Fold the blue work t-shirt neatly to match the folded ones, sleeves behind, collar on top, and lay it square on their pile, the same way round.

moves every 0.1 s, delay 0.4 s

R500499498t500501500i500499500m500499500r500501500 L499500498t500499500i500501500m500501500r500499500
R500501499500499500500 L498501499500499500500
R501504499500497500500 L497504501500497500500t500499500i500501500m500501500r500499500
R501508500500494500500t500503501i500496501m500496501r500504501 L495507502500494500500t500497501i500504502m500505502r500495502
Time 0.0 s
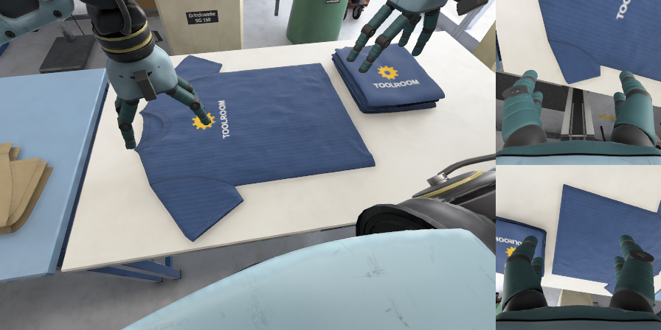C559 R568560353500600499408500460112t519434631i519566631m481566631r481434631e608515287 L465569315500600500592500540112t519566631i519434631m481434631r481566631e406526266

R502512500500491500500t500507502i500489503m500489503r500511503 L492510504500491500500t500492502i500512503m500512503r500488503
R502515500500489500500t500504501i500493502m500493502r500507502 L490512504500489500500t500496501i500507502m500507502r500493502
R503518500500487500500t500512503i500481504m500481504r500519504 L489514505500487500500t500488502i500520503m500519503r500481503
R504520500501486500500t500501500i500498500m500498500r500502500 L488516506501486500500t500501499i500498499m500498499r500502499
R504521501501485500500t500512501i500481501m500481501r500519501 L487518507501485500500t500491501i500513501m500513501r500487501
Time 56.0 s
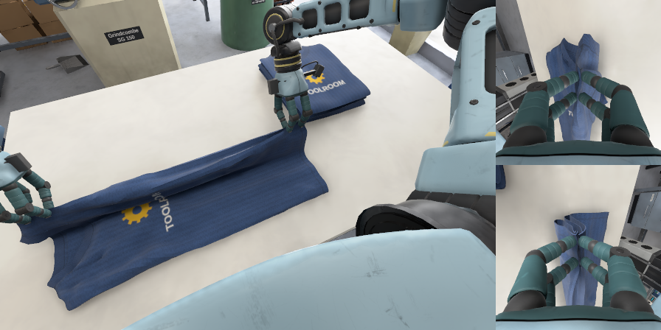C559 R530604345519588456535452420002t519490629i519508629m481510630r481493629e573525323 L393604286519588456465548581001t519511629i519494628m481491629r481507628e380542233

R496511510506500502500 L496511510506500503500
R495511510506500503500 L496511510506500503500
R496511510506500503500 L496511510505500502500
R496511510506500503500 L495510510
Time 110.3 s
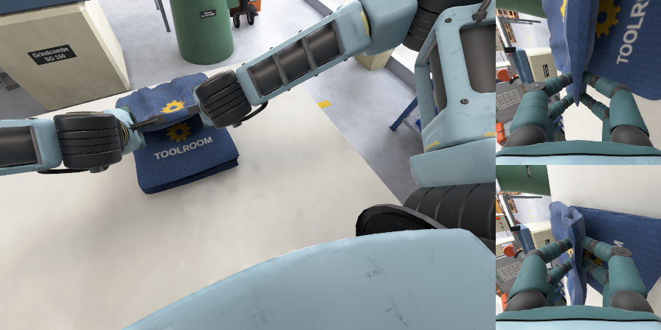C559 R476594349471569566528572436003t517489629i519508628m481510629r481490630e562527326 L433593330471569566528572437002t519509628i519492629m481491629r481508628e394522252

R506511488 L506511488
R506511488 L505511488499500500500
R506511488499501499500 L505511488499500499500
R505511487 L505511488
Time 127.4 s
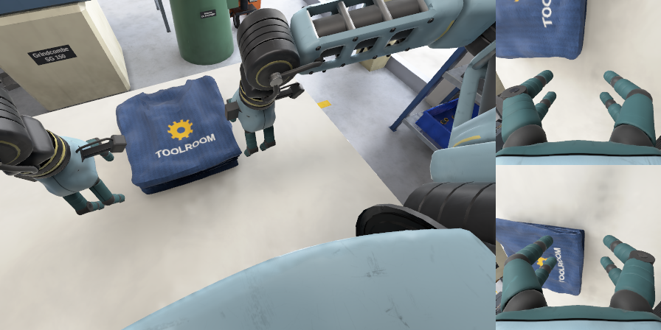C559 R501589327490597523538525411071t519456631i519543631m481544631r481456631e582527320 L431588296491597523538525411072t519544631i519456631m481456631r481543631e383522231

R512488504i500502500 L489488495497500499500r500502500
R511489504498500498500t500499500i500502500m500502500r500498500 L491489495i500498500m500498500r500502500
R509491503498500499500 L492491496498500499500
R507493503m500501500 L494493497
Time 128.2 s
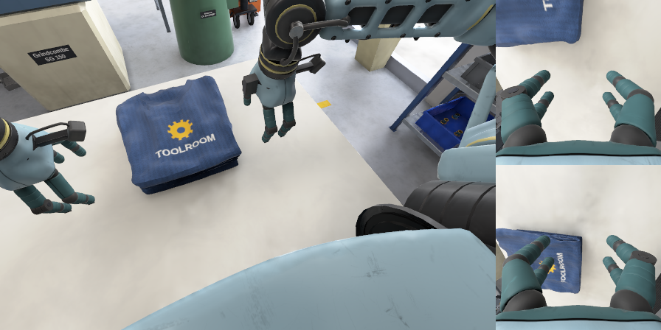C559 R510580331493598516539518410079t519452631i519548631m481548631r481452631e590527315 L423580293494598517539518410079t519547631i519452631m481452631r481548631e381522223

R499501504t500502500i500496500m500496500r500504500 L498501503t500498500i500503500m500503500r500496500
R497503509501500500500t500507500i500489500m500489500r500511500 L496503507501500501500t500494500i500510500m500510500r500489500
R495505515502500501500t500503500i500495500m500494500r500505500 L494505513502500501500t500497500i500506500m500506500r500494500
R494507520503500501500t500511499i500485499m500485499r500515499 L492507517503500502500t500489499i500517499m500517499r500483499
R493508524504500502500t500499500i500502500m500503500r500498500 L490508522504500502500t500500499i500498500m500498500r500503500
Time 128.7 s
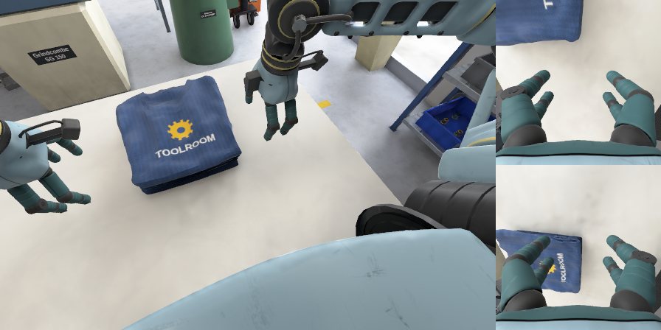C559 R510580331493598516539518410079t519452631i519548631m481548631r481452631e590528315 L423580293494598517539518410079t519547631i519452631m481452631r481548631e381523222

R492509528504500502500t500501500i500501500m500501500r500499500 L488509525504500502500t500499500i500499500m500499500r500502500
R490510532505500502500t500498500i500505500m500505500r500495500e490499506 L486510528505500502500t500502500i500495500m500495500r500506500
R489511535505500502500i500499500m500499500r500501500e488500507 L485511530505500502500t500499501i500501500m500501500r500499500
R488511537506500502500t500505500i500491500m500491500r500509500 L484512532506500503500t500494500i500508499m500508499r500492499
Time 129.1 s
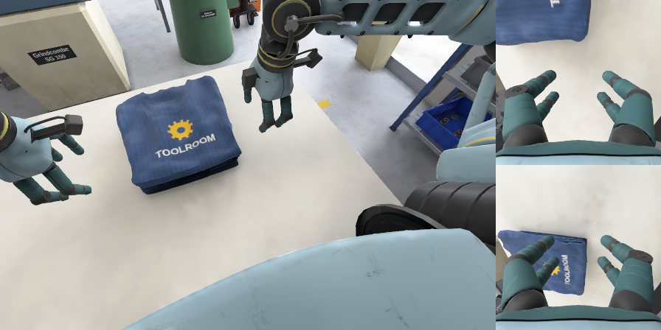C559 R508582336492598518539520410060t519461631i519537631m481536631r481463631e589528316 L421581298492598518539520410060t519539631i519464631m481464631r481536631e381523224

R488512539507500503500i500496500m500496500r500504500 L484513533506500503500t500495500i500504500m500504500r500496500
R488513540507500503500t500510499i500486498m500486498r500513498 L483513535507500503500t500490498i500514498m500514498r500486498e504502517
R488514541507500503500t500504500i500498500m500498500r500502500 L483513536507500503500t500497500i500502500m500502500r500498500
R487514541507500503500t500507499i500489498m500489498r500511498 L482514536507500503500t500494500i500510499m500510499r500490499
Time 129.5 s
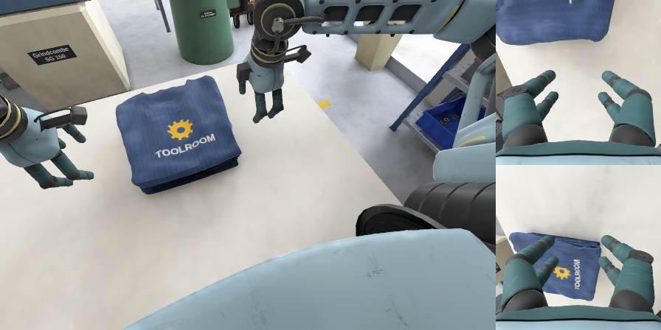C559 R505585348490597523539525411062t519460631i519538631m481538631r481462631e585528319 L416585308490597523538525411061t519539631i519462631m481462631r481538631e382524230

R487515541507500503500t500500501i500500501m500500501r500500501 L482515536507500503500t500500501i500500501m500500501r500500501
R487515541507500503500t500501500i500501500m500501500 L483515536506500502500t500496500i500505500m500505500r500495500
R487515540506500503500i500501501m500501501r500499501 L483515535506500502500t500499500i500500501m500500501r500500501
R487515538506500503500t500504499i500494499m500494499r500506499 L484515534506500502500t500496499i500506499m500506499r500494499
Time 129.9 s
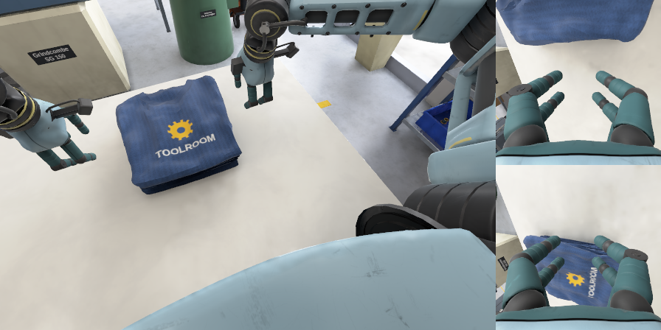C559 R501589360488595528538531413047t519467631i519530631m481530631r481469631e581530321 L411589318488595529537531413047t519532631i519470631m481470631r481530630e383525234

R488515536506500503500t500504500i500498500m500498500r500502500 L485515532506500503500t500500501i500501500m500501500r500500501
R489515533506500502500t500507499i500490498m500490498r500511497 L486515530506500503500t500497500i500505499m500505499r500495499
R490514531505500502500t500502501i500500501m500500501r500500501e479507507 L487514527505500502500t500501500i500499500m500499500r500501500
R490514526505500502500t500503500i500494499m500494499r500506499 L489514524505500502500t500498500r500501500
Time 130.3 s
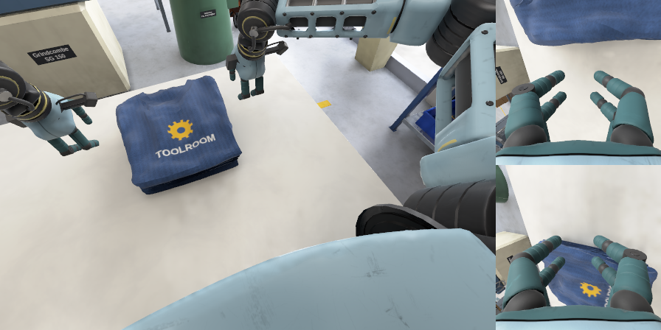C559 R497595373485593534537537415044t519469631i519529631m481529631r481471631e576532324 L405594330485593534537537415040t519529631i519473631m481473631r481527631e385527240

R491513523t500499501i500502501m500502501r500498501 L490514520t500499500i500499500m500499500r500500501
R492514519504500502500t500500501i500503500m500503500r500498500 L492514518504500501500t500496499i500506499m500506499r500494499
R493514517i500503501m500503501r500497501 L493515516503500501500t500499500i500499500m500499500r500499500
R493515515503500501500t500501500 L494515515503500501500t500496499i500505499m500506499r500494498
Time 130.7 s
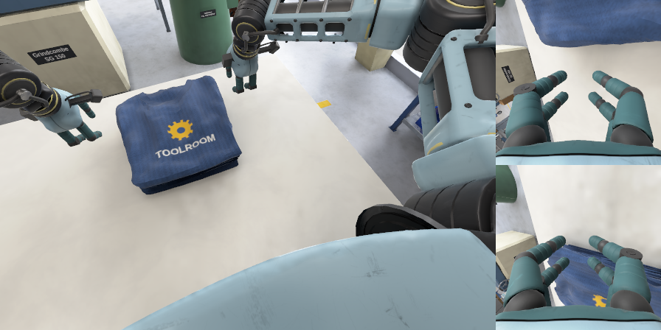C559 R493600385483590539536543417032t519475631i519523630m481523630r481477631e568536327 L400600341483590539536543417036t519528631i519475630m481475630r481525631e388531247

R494515514t500502499i500499500m500499500r500501500 L494516514t500501501i500499501m500499501r500501501
R494517513502500501500t500501499i500499500m500499500r500501500 L495517513502500501500t500499501i500499501m500498501r500502501
R494517513502500501500t500501500i500498500r500502500 L495517513502500501500t500501501i500499501m500499501r500502501
R494517512502500501500i500499500r500501500 L496517512502500501500t500499500i500499500m500499500r500502500
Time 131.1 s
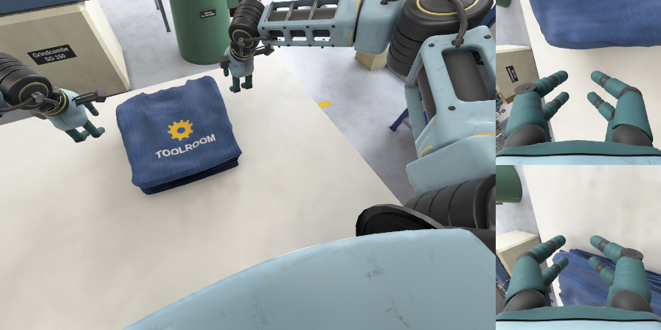C559 R490605391482589542535546418034t519475632i519525631m481525631r481475631e564538328 L398604347482589542535546419032t519525631i519477630m481477630r481522630e389534251

R494517511502500501500i500499500m500499500r500501500 L496517512502500501500t500499500r500501500
R495516510502500501500 L496516511502500501500
R496515509 L497515509
R497513508 L498514508
